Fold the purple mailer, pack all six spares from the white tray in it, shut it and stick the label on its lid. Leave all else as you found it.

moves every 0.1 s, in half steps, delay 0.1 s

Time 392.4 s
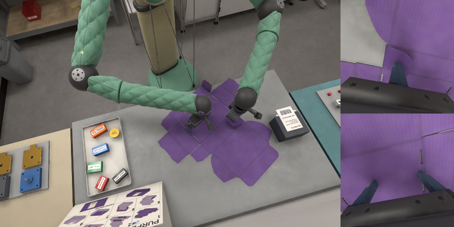C565 R519742340500600500426500432110e399658366 L564738343500600500426500432000e609673461

hold
hold
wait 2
L500500503
L503478503
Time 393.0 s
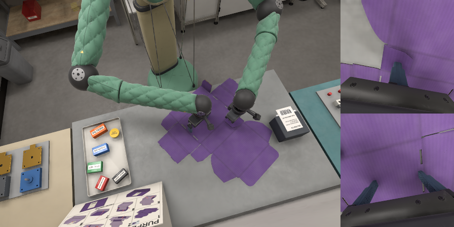C565 R519742340500600500426500432110e399658366 L563740343500600499426499433000e609674461

L502450506
L502414511e519468491
R498510504500500500460 L496398517498504501540e525462492
R496490501500500500460 L487416522493532501540e527468500
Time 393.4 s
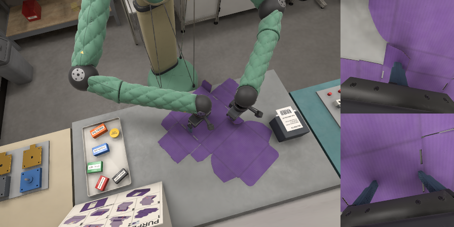C565 R519742340500600500426500432110e399658366 L564731343500600499426500433000e612671461

R493466495500500500460 L477450528489564499540e528478510
R501496502500500500514 L506510498503486500540e480504486
L519524486508452501540
L506516492506474500540
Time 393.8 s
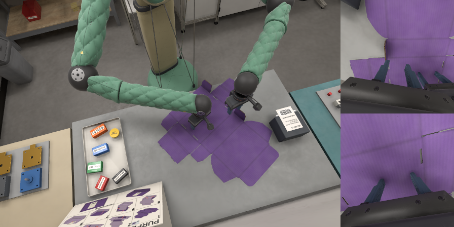C565 R519741340500600500426500433070e398658366 L562721346500600496418498444050e617666463

L501504502498498501540
L500502503498500501500
hold
hold
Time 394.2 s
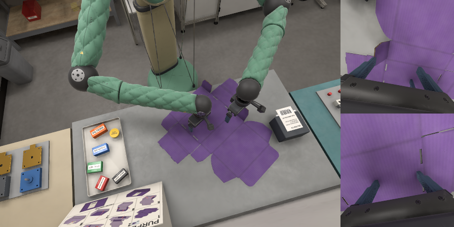C565 R519742340500600500426500433101e398658366 L563723345500600499425499434110e615667462

R500492503 L492486507
R500486503500500500460 L484470512
R497468497500500500460 L478470517494526502500
R492450491500500500460 L476482521489564502500
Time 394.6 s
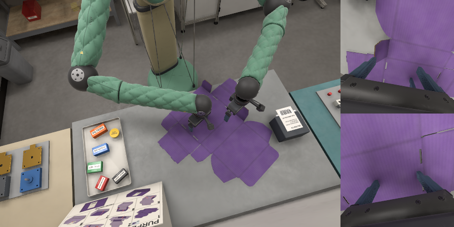C565 R519740340500600500426500433101e398658366 L562721345500600499425499434110e615667462

R486446459497492500460 L473494526484586500500e523490514
R479458421497482500460 L468498530482592500500e526488517
R474474388500474500460 L464500534482594500500e526492520
R475492373500468500460 L462502536482594500500e523496520
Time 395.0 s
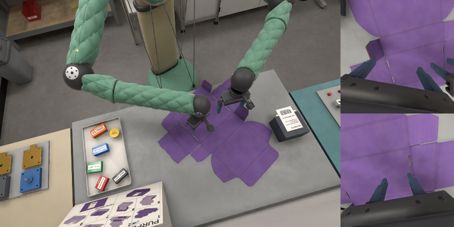C565 R516731331500600499430500428043e396653365 L556719350496599489402494483110e621665466

R478502374500466500478 L461504534482594500500e519498518
R478504374498466501500 L465508533483594502500e514498517
R480508385498468501500 L468522533484582500500e507506515
R482520399498472501500 L471542533487564501500e499516511
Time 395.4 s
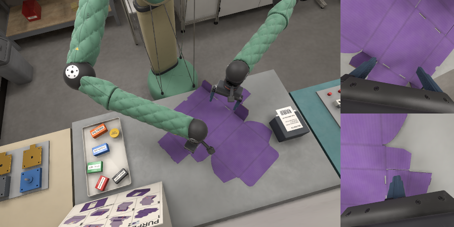C565 R511731305500600500449500414000e400649362 L548720357486597482413497549110e627663471

R489530438497482500500 L476564524493538501500e487530506
R495536476 L489580512497516500500e476538503
R499530498 L497574505e475536498
R500512503 L500550503e479526497
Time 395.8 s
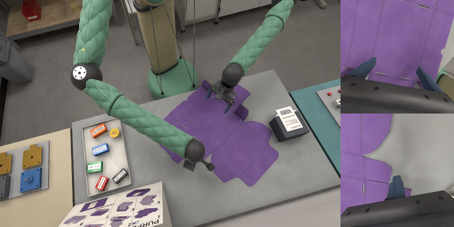C565 R508738290500600500461500408000e407650361 L543733361480596482433500574110e626668474

L500534503e482518494
R500496503500500500500 L501528502
L501520502
R501498502 L501522502
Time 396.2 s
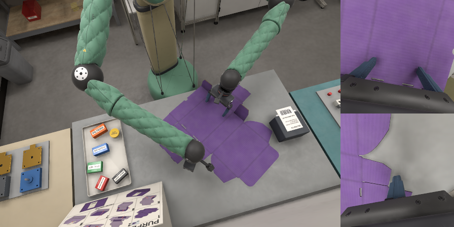C565 R508739290500600500461500408000e407651361 L543741361480596482433500574110e625671475

hold
hold
hold
hold
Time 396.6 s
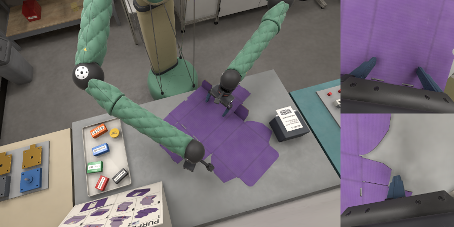C565 R508740290500600500461500408000e408651361 L543741361480596482433500574110e624671475

hold
R503506503
R504516505
R510512512
R517502517
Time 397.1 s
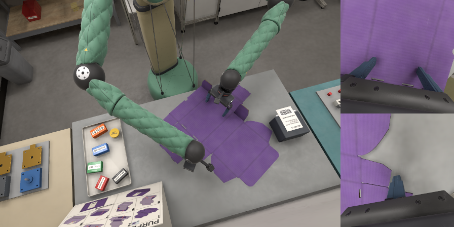C565 R509742290500600500461500408000e409652362 L543741361480596482433500574110e624671475

R515494514
R509490511
R508484509
R509478511
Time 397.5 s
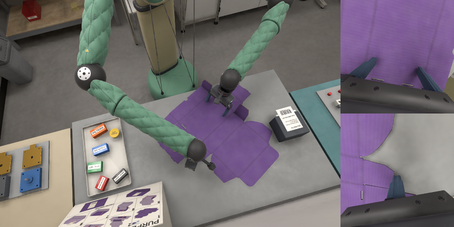C565 R510742291500600499461499408000e409653362 L543741361480596482433500574110e624671475

R510474512
R510474512500500497500
R510478512490500488500
R510482512476498476500
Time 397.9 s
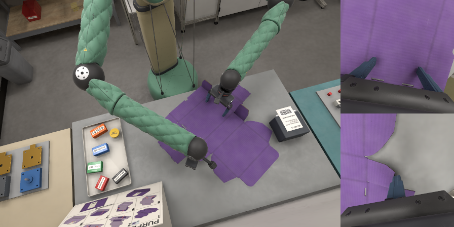C565 R511738292500600499461498408000e408651361 L543741361480596482433500574110e624671475

R508488512468500467500e434508518 L498522501498500501500
R506490513469506464500e432510522
R507490518481530466500
R507492520501554467500
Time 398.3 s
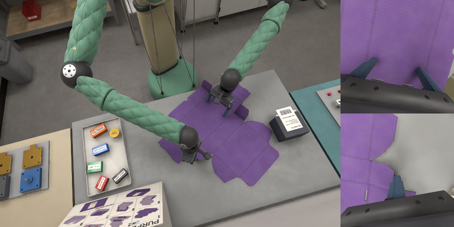C565 R512735292519595477457487411000e394651365 L543741361480596482433500574110e624671475

R507494520519564467500
R508494522531558468500
R513488524534536475500
R519484528535512488500
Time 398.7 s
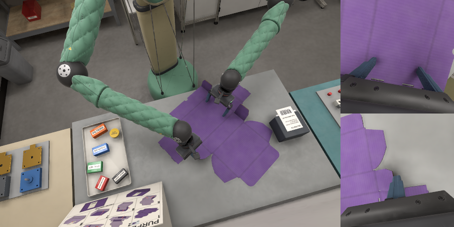C565 R513733294530592473423506436000e388656369 L543741361480596482433500574110e624671475

R530482535535492507500
R541484541532482522500e586490468
R549484545526478533500
R555494551519480537500
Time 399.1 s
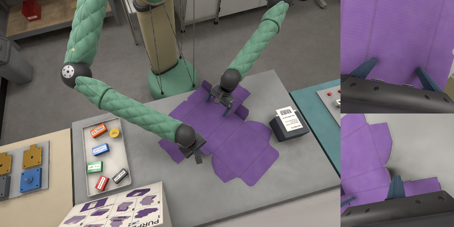C565 R518730300527596495423519439000e395655366 L543741361480596482433500574110e624671475

R557510554509488532500
R556524552500496524500 L500522503
R545538546493498517500
R535544534491500514500
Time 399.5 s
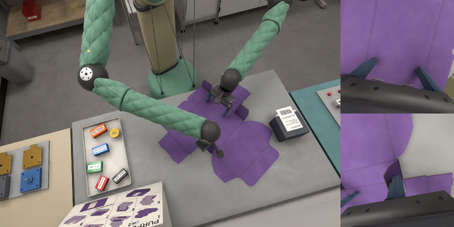C565 R529732310506600504426507433000e412655362 L543741361480596482433500574110e624672475

R517538520494500508500
R510528512
R501514504
hold
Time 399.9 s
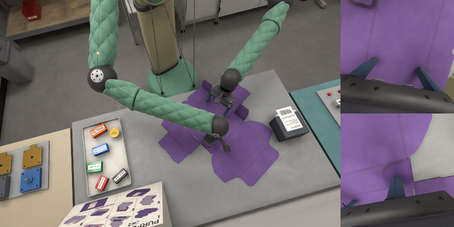C565 R534740315500600500426500433000e419658362 L543741361480596482433500574110e624671475

R503504503
hold
hold
R503498503e514498498
R501476502e509488495
